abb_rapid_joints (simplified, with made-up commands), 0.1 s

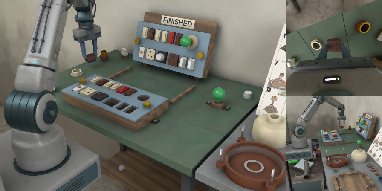R joints -22 37 17 81 -11 64 -36, 550 317 67, 0 0 -100, 98 -22 0, 43. Torso joints 398. Camera -325 -735 565, 67 58 -47, 64 -77 -4
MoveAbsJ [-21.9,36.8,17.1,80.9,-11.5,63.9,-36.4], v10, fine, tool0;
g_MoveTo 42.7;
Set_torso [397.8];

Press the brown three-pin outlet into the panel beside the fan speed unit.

MoveAbsJ [-20.5,27.8,13.1,92.0,-6.8,61.3,-20.8], v500, fine, tool0;
g_MoveTo 30.6;
